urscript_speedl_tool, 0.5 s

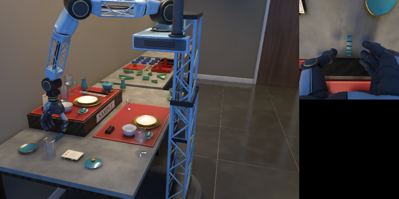R -546 744 1411, -2 100 1, -96 -3 28, 70, tips 0 -48 176, 30 45 178, 0 46 178, -30 45 178. Base. Camera 826, 1 37 93, 100 -2 0

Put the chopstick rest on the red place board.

speedl(in_tool([-0.001, 0.002, 0.047, 0.00, 0.00, 0.02]), a=5)
rq_move(156)
set_thumb([0.000, 0.011, 0.000])
set_index([0.000, -0.011, 0.000])
set_middle([0.000, -0.011, 0.000])
set_ring([0.000, -0.011, 0.000])
set_base([0.000, 0.000, 0.000])
